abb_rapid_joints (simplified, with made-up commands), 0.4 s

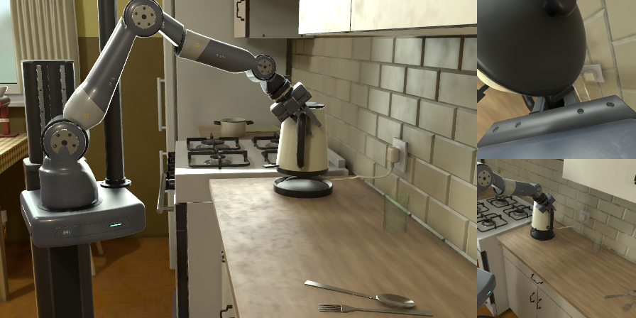R joints -76 39 69 -9 30 112, 240 646 210, 24 64 -73, 42 61 67, 24. Torso joints 519. Camera 1430 -225 446, -86 46 -22, 47 88 0
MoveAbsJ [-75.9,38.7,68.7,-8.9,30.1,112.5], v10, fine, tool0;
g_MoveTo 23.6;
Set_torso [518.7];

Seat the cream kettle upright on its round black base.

MoveAbsJ [-75.7,38.2,68.9,-6.5,29.9,111.3], v30, fine, tool0;
g_MoveTo 0.0;
